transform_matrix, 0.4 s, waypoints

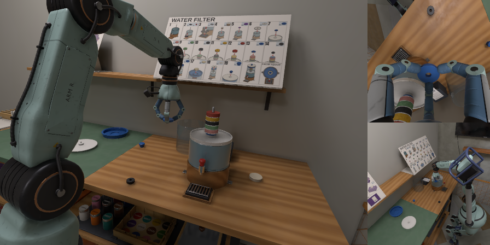R 425 -75 254, -1 1 -100, 95 31 0, 37, tips 0 -26 133, 23 14 132, -23 14 132. Base. Camera -274 -387 484, 90 32 -29, 34 -94 5
matrix: -0.311 0.950 -0.007 0.425 0.950 0.311 0.007 -0.075 0.009 -0.005 -1.000 0.254; gripper: 0.037; thumb: 0.000 -0.026 0.133; index: 0.023 0.014 0.132; middle: -0.023 0.014 0.132
base: 0.000 0.000 0.000

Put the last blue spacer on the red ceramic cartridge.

matrix: -0.311 0.950 -0.007 0.467 0.950 0.311 0.005 -0.177 0.007 -0.006 -1.000 0.331; gripper: 0.022; thumb: 0.000 -0.018 0.129; index: 0.015 0.008 0.128; middle: -0.015 0.008 0.128
